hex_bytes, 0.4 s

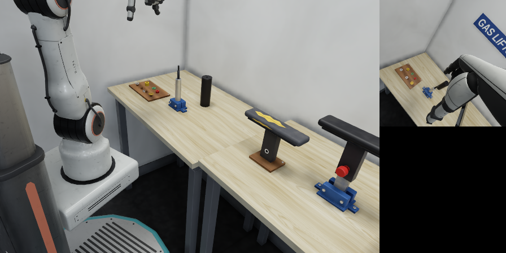R -165 238 1200, 0 100 0, 56 0 83, 97, tips 21 -16 175, 22 143 178, 9 62 109, -15 57 95, -31 55 88. Base. Camera 1424, 2 53 85, 100 -4 0

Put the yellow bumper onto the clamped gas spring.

8978B091E7FF7FB81C7618048E18108027168118008008008008007E98058047E9800800800
